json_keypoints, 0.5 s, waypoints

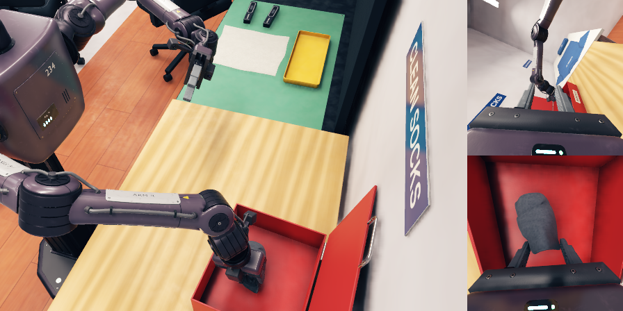R 691 -176 58, 21 9 -97, 98 -7 21, 60. L 440 152 318, 14 -99 0, -31 -5 -95, 40. Base. Camera 755 -529 961, -18 61 -77, 96 28 0
{"right": {"points": [665.5, -186.2, 174.7, 652.3, -173.0, 49.7, 729.9, -178.5, 66.2]}, "left": {"points": [423.4, 270.5, 317.5, 430.2, 150.2, 289.3, 449.2, 153.0, 346.6]}, "base": [0.0, 0.0, 0.000]}

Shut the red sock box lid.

{"right": {"points": [665.8, -185.3, 262.0, 636.6, -171.4, 133.6, 746.1, -179.1, 156.9]}, "left": {"points": [423.3, 270.4, 317.5, 430.2, 150.1, 289.2, 449.0, 152.9, 346.5]}, "base": [0.0, -0.1, 0.000]}
